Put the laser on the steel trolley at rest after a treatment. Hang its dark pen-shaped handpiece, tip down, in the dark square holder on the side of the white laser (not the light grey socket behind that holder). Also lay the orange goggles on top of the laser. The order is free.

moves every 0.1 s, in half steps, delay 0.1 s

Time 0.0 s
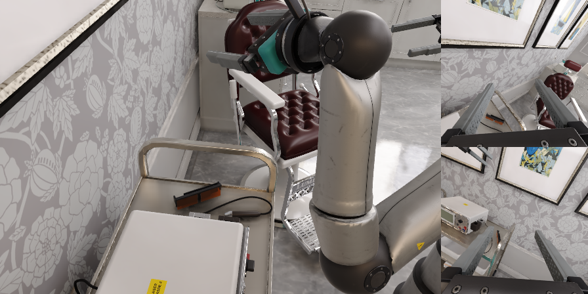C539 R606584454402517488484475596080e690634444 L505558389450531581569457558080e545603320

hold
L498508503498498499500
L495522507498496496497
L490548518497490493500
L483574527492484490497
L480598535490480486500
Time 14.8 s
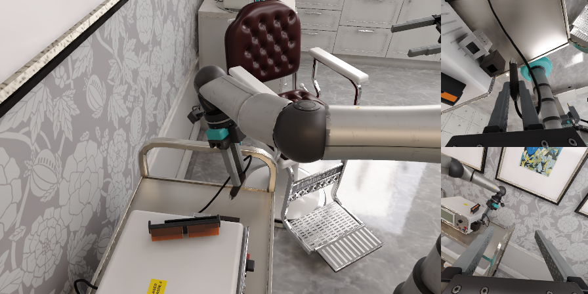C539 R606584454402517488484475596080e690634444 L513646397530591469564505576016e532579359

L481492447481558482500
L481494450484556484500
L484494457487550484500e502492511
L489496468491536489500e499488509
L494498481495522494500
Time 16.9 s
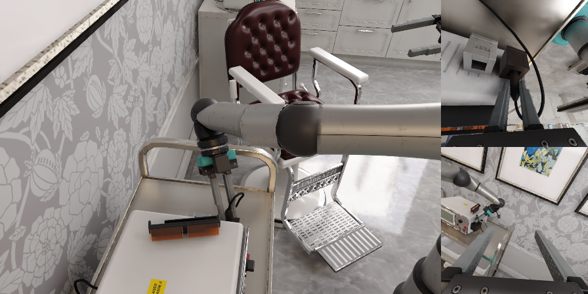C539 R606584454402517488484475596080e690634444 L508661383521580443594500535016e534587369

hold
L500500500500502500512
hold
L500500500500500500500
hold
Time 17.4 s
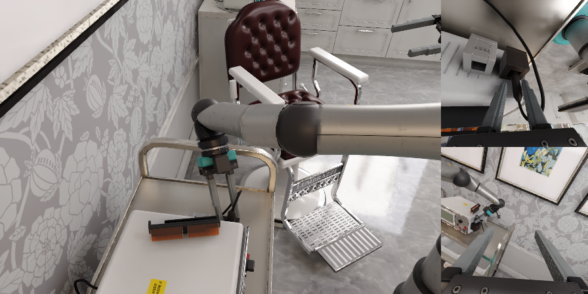C539 R606584454402517488484475596080e690634444 L508661383521580443594500535028e534587369

L498494506
L494486515
L490474532
L488460548500500500503
L495444560500500500517
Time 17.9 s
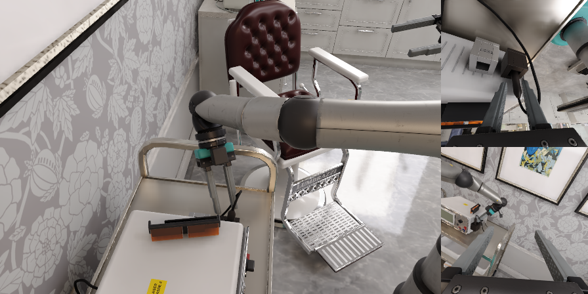C539 R606584454402517488484475596080e690634444 L506655390521580443594500535031e537586376

L508434562
L515438552500500500510
L514456536
L508476520
hold
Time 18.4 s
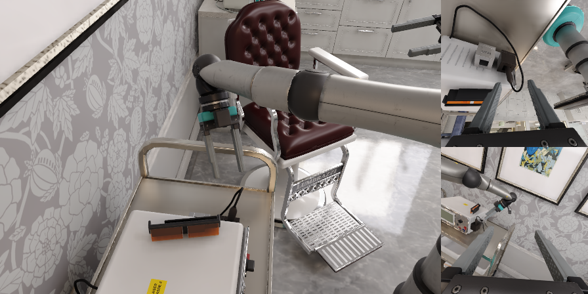C539 R606584454402517488484475596080e690634444 L508642402521580443594500535050e541581387

hold
L500500500
hold
hold
hold
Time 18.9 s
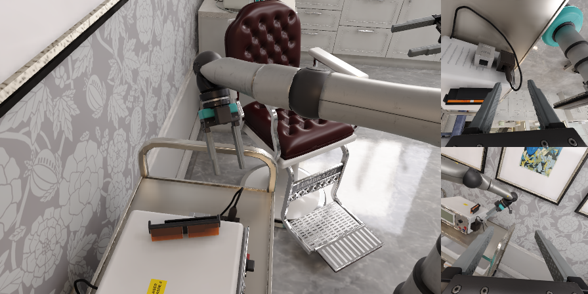C539 R606584454402517488484475596080e690634444 L508642402521580443594500535050e541581387

hold
hold
hold
hold
hold
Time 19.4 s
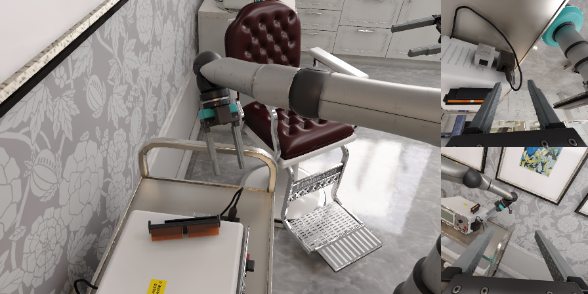C539 R606584454402517488484475596080e690634444 L508642402521580443594500535050e541581387

hold
hold
hold
hold
hold
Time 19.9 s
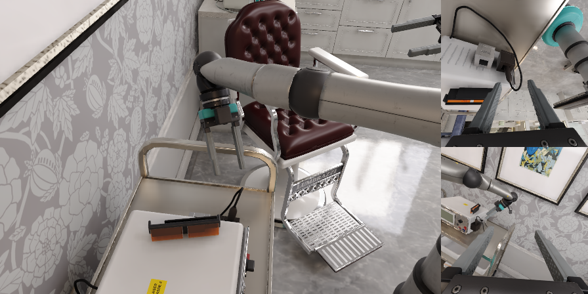C539 R606584454402517488484475596080e690634444 L508642402521580443594500535050e541581387

done
